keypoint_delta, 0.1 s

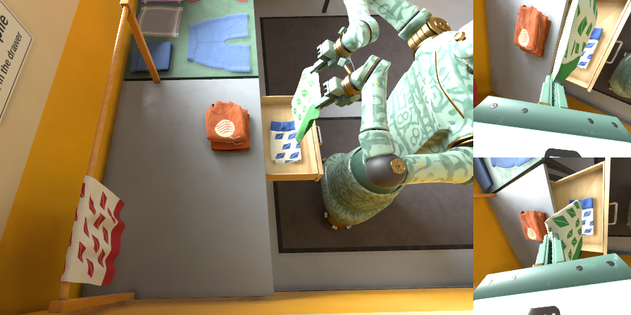R 281 784 710, -50 86 7, 87 50 1, 4. L 281 784 554, -51 86 6, 86 51 2, 3. Base. Camera 1896, -1 91 41, 100 1 0

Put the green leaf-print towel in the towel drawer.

R503506501503502498496498498 L502506501497499499505504499 B500500500
